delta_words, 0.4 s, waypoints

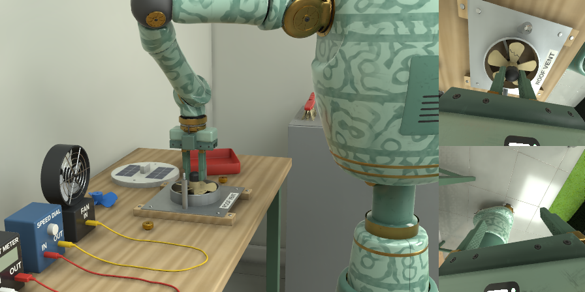R 602 554 1761, 0 100 0, 97 0 25, 110. L -68 462 1404, 1 100 0, 96 -1 -27, 26. Base. Camera 545, 0 27 96, 100 1 0

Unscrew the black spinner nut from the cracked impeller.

R right 0 L right 0 ccw 54 close 26 B500500500
